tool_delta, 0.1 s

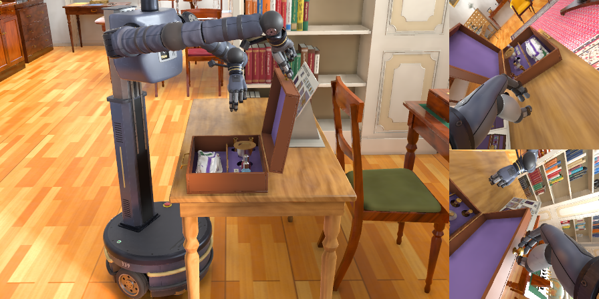R 209 379 1561, 44 90 1, -1 0 100, 12, tips 15 31 124, 24 62 126, 6 54 126, -10 41 58, -22 41 52. L 27 600 1887, 0 100 0, -5 0 100, 16, tips 15 -32 124, 24 -62 125, 6 -62 125, -10 -40 66, -21 -39 59. Base. Camera 742, -1 39 92, 100 2 0

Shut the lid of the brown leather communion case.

R502500498500499500488t501511496i499493498m500495498r499501499l500500500 L500500500t500500500i500500500m500499500r500500500l500500500 B500500500
